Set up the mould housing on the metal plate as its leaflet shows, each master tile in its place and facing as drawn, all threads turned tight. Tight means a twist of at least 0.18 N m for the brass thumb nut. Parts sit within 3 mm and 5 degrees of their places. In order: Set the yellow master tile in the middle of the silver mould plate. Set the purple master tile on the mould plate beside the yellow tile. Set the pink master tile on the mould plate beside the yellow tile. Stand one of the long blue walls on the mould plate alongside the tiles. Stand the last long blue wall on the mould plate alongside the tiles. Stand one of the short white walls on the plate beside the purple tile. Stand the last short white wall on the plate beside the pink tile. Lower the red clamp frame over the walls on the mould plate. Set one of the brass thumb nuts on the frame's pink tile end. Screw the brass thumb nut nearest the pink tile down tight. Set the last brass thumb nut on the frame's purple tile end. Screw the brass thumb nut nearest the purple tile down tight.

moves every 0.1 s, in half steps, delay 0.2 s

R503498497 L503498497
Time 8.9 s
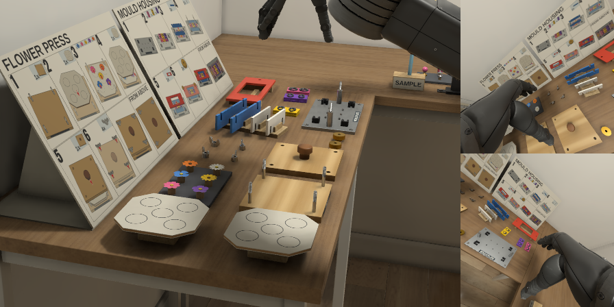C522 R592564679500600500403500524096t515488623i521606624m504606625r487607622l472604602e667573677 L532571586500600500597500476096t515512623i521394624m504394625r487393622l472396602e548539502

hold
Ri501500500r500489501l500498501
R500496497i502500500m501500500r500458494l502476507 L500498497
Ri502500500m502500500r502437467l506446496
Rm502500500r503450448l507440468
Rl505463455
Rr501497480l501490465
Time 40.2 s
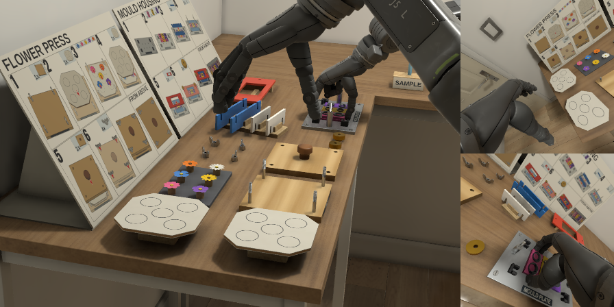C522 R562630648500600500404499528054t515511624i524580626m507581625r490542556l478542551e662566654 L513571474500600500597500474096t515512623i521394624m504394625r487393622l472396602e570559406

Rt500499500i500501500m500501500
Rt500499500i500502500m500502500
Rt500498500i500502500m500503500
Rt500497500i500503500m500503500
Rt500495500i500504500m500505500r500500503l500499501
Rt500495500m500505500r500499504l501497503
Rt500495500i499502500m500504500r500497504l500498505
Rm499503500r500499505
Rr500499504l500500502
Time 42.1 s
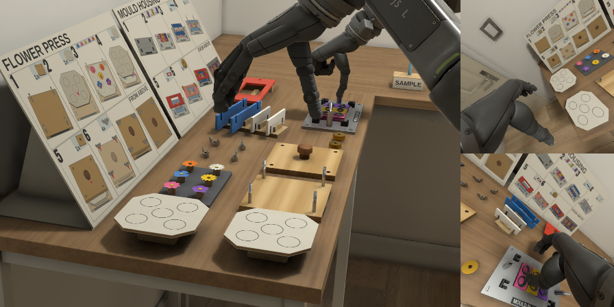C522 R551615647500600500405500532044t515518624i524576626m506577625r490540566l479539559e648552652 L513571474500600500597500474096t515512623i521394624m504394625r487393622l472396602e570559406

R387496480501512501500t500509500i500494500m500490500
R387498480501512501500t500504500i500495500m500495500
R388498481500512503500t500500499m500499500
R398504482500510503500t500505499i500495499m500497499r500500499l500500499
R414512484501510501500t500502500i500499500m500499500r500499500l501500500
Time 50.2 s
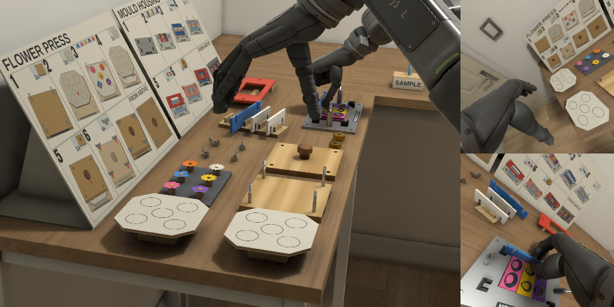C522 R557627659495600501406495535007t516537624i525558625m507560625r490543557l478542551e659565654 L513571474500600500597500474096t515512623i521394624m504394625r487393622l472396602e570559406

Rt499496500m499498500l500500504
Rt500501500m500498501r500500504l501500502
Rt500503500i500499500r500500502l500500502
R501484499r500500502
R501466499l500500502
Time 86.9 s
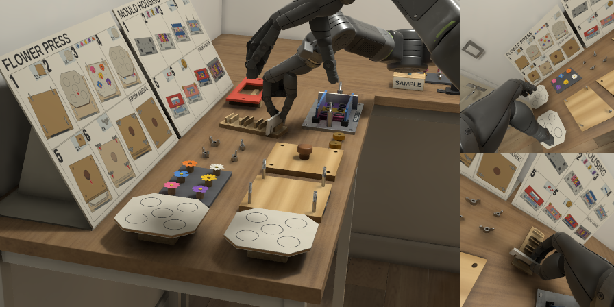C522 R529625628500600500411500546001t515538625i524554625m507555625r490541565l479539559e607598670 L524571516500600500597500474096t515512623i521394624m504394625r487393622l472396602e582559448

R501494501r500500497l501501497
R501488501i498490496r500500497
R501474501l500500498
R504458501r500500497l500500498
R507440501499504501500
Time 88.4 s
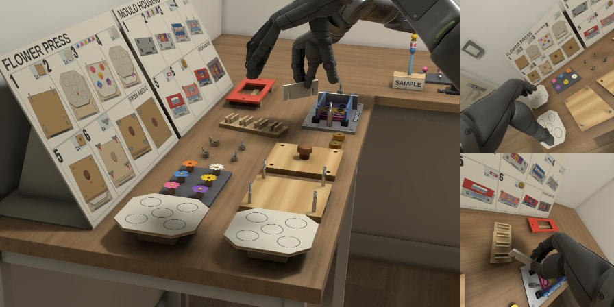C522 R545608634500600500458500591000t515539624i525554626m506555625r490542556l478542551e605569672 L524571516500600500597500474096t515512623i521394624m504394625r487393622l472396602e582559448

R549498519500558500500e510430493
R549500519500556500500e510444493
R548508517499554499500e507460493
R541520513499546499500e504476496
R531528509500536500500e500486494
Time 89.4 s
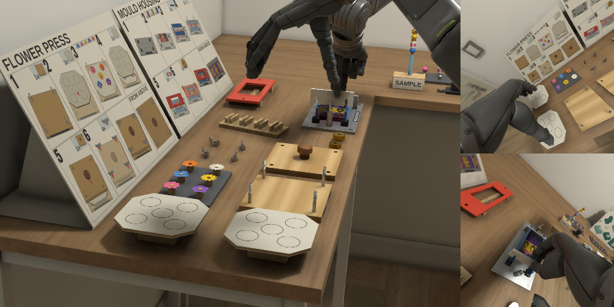C522 R563615640500600500526500597000t515539624i525554626m506555625r490543556l478542551e608550670 L524571516500600500597500474096t515512623i521394624m504394625r487393622l472396602e582559448

R501498501e500484492
Re499494496
hold
hold
R501500501
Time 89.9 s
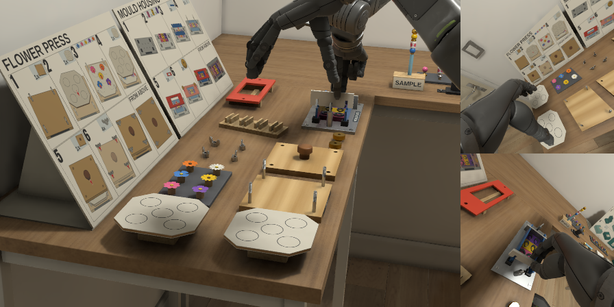C522 R562615640500600500526500597000t515539624i525554626m506555625r490543556l478542551e608547669 L524571516500600500597500474096t515512623i521394624m504394625r487393622l472396602e582559448

hold
hold
R503504500503506500500e490498487
R503508500506512500500e487492482
R503506500506510500500e489492483
R506502500e496486487
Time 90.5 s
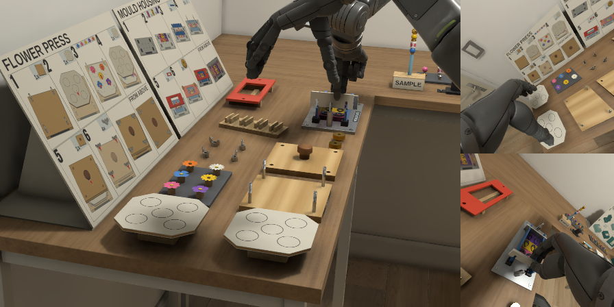C522 R562617640500600502530498595000t515539624i525554626m506555625r490543556l478542551e607547667 L524571516500600500597500474096t515512623i521394624m504394625r487393622l472396602e582559448

R510500499e503484494
R513500499e501486493
R504500501e501486493
R497500503e500486492
R496502501t503518493i497490496
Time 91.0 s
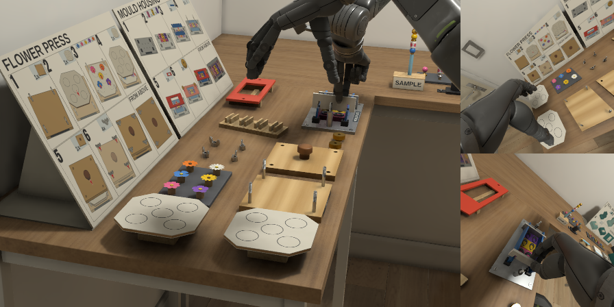C522 R564617640500600503531497595000t515539624i525554626m506555625r490543556l478542551e607543665 L524571516500600500597500474096t515512623i521394624m504394625r487393622l472396602e582559448

hold
hold
hold
R504500507484500504500
R506504511472500508500
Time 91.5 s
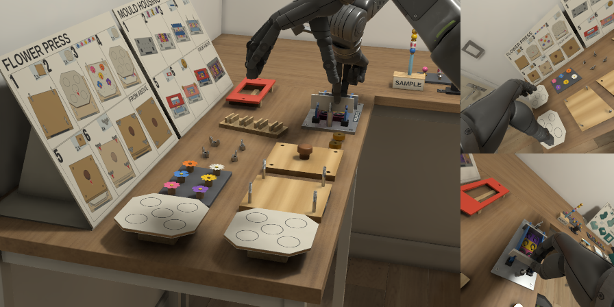C522 R563618640500600503532497595000t515539624i524554626m506555625r490543556l478542551e607542664 L524571516500600500597500474096t515512623i521394624m504394625r487393622l472396602e582559448

R507508516465500510500
R506510514463500511500
R506510514463500511500
R506510514467500510500
R504508513480500505500
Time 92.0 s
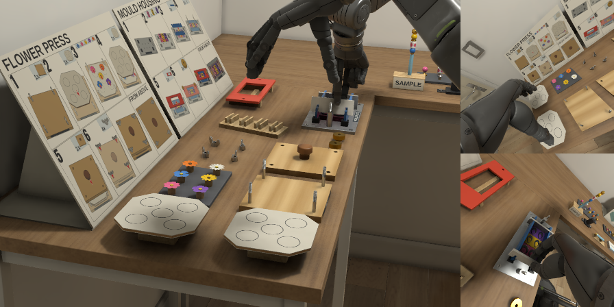C522 R563620642492596473531528591000t515539624i524554626m506555625r490543556l478542551e619547678 L524571516500600500597500474096t515512623i521394624m504394625r487393622l472396602e582559448

R506506511493500501500
R504502510503500497500
R504502507510500496500
R501504499523500495500e469480471
R500506492533500493500
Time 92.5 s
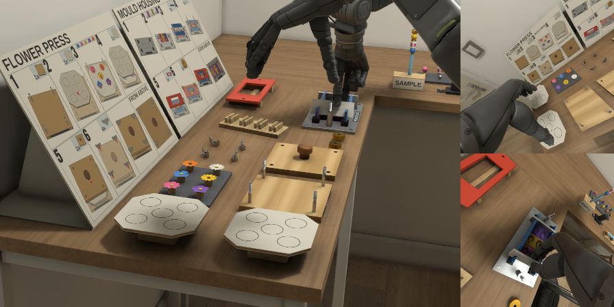C522 R564622644491594468530534589000t515539624i524553625m506555625r490543556l478542551e622550682 L524571516500600500597500474096t515512623i521394624m504394625r487393622l472396602e582559448

R497508489535500490500
R497510489534500492500
R499512490531500492500
R501510493524500493500
R501506496514500497500
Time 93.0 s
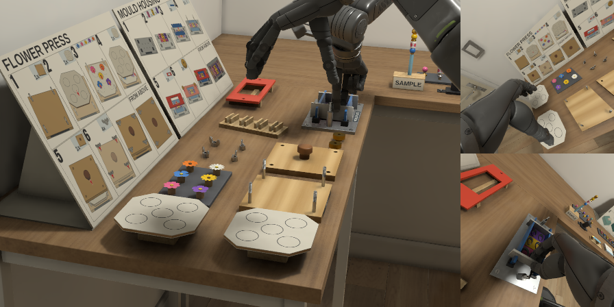C522 R563625642499600496531504595000t515539624i524553625m506555625r490543556l478542551e609546669 L524571516500600500597500474096t515512623i521394624m504394625r487393622l472396602e582559448

hold
hold
hold
hold
Rt502509497i498495498m500496498
Rt501500500i500499500m500499500
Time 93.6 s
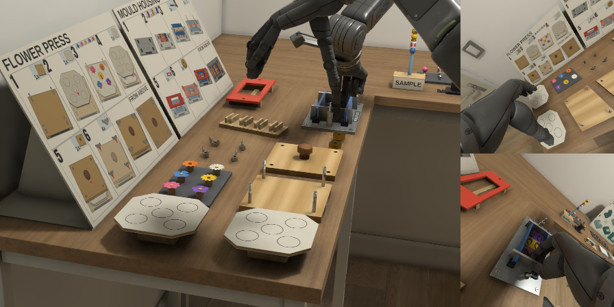C522 R563625642500600503531497595000t515539624i524553625m506555625r490543556l478542551e606546666 L524571516500600500597500474096t515512623i521394624m504394625r487393622l472396602e582559448

Rt500499500i500501500m500501500
Rt500499500i500502500m500502500
Rt500498500i500502500m500503500
Rt500498500i500503500m500503500
Rt500496500i500505500m500504500r500500503l500499503
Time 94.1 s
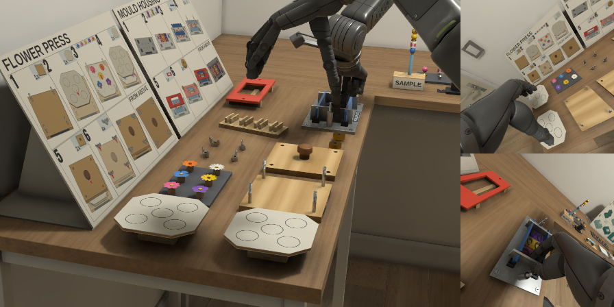C522 R563626642500600503531498595005t515537625i524556626m506557625r490543556l478542551e606546666 L524571516500600500597500474096t515512623i521394624m504394625r487393622l472396602e582559448

Rm500502500r500499504
Rr500498507l501498506
Rl501499503
Rr500500503
Rr500500502l500500502
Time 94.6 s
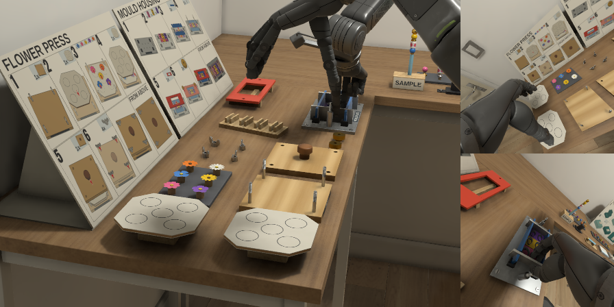C522 R563626642500600503531498595012t515533625i524561626m506560625r490541563l479539556e606546666 L524571516500600500597500474096t515512623i521394624m504394625r487393622l472396602e582559448

R501486501r500500502
R503468500r500500502
R501450501r500500502l500500502
R500440506500496500500
R487442518500484500500t500495500i500505500m500505500
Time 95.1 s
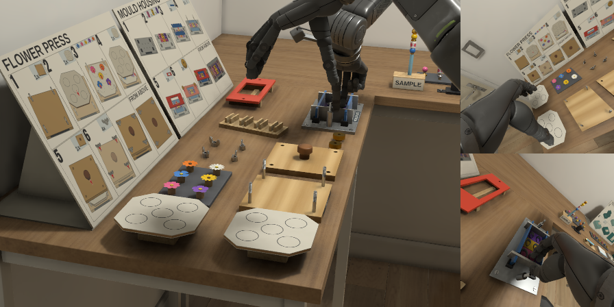C522 R563620642500600503531498595012t515533625i524561626m506560625r490541565l478539558e608544666 L524571516500600500597500474096t515512623i521394624m504394625r487393622l472396602e582559448

R467454538500466500500t500489500i500510500m500511500e524478510
R453472552499452499500t500485500i500515500m500515500l501500500
R446484562499444499500t500483500i500517500m500517500
R441492566500440500500t500482499i500517499m500517500
R441498566500440503500t500482500i500517500m500517500e532514536
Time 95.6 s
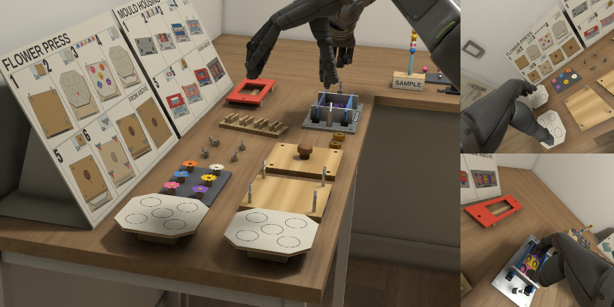C522 R554610652500600501500499600043t515518625i524576626m506576625r490541566l479539559e615540671 L524571516500600500597500474096t515512623i521394624m504394625r487393622l472396602e582559448

R443500565500438503500t500482500i500517500m500517500e531512531
R441498566500438500500m500512500
R441498563500440500500
R440500565499440501500
R441500563499440501500
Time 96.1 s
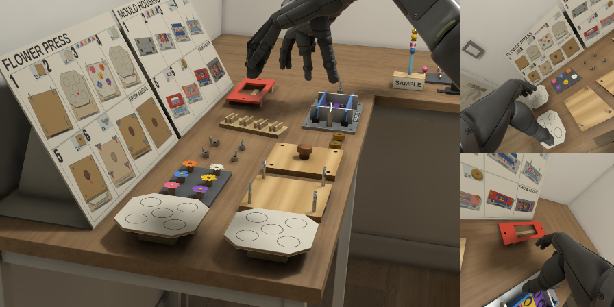C522 R538610669500600501447499585089t515495625i524599626m506599625r490541566l479539559e622544679 L524571516500600500597500474096t515512623i521394624m504394625r487393622l472396602e582559448

R441500563499438501500
R441506563500438503500e497536511
R441516563500442503500e482540501
R450530555499450501500e470546495
R461546541499460501500
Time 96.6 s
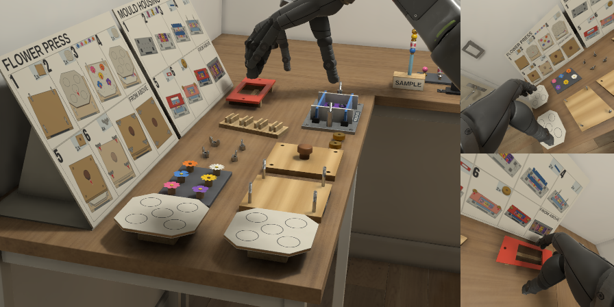C522 R522611685501600500411500545089t515494625i524599626m506599625r490541566l479539559e623553683 L524571516500600500597500474096t515512623i521394624m504394625r487393622l472396602e582559448

R477548522500476503500
R490536510500488503500
R499516501
R503508500
hold
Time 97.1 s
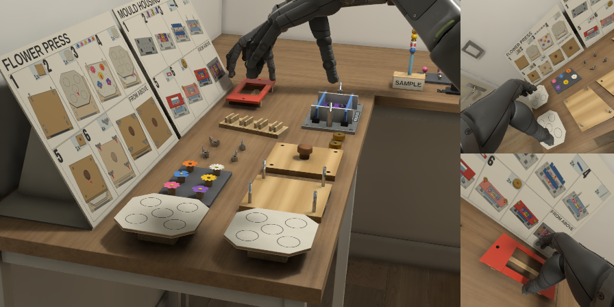C522 R516621692500600500403500526089t515494625i524599626m506599625r490541566l479539559e618562682 L524571516500600500597500474096t515512623i521394624m504394625r487393622l472396602e582559448

R501500499
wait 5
R501498499
hold
hold
hold
R503506497501500499500
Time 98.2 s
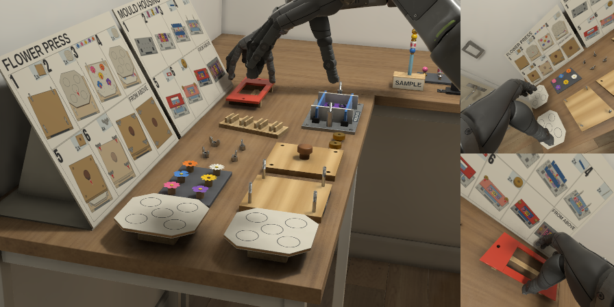C522 R516622691500600500403500526089t515494625i524599626m506599625r490541566l479539559e618563682 L524571516500600500597500474096t515512623i521394624m504394625r487393622l472396602e582559448

R503516497
R503524497
R503526500
R503520500
R503512500t500502500i500498500m500497500
R503506500t500504500i500496500m500495500
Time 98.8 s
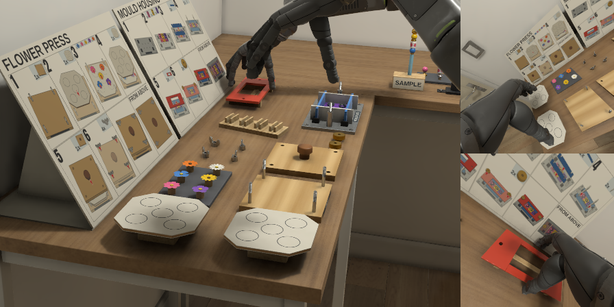C522 R516627691501600500403501526089t515494625i524599626m506599625r490541566l479539559e617565682 L524571516500600500597500474096t515512623i521394624m504394625r487393622l472396602e582559448

R503504500t500504500m500495500
Rt500504500i500496500m500495500
Rt500504500i500496500m500495500
Rt500499500m500501500
R501498499t500504501i500501500m500499500
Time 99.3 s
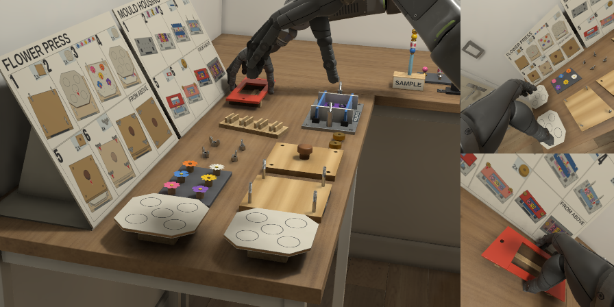C522 R516629691500600500403500526080t515499625i524594626m506594625r490541566l479539559e617566682 L524571516500600500597500474096t515512623i521394624m504394625r487393622l472396602e582559448

Rt500510501i500498500m500496500r500500497l500500498
Rt501516501i499495501m500492500
Ri499494501r500500497l501500497
Ri499493501m500492500r500500497
Rr500500497l501500498
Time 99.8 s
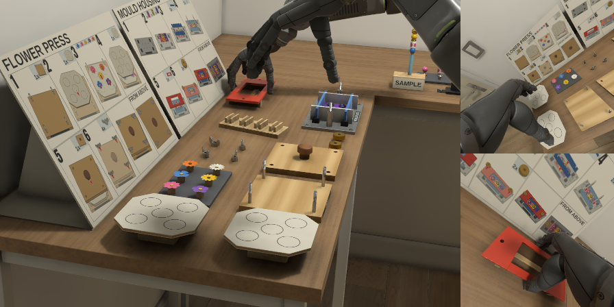C522 R516629691500600500403500526077t515501625i524594626m506593625r490541564l479539558e617566682 L524571516500600500597500474096t515512623i521394624m504394625r487393622l472396602e582559448

R503494500r500500497l500500498
R503488500r500500497l500500498
R503472500
R503456497t500513500i500493500r500501497l500501498
R514438489e511466503
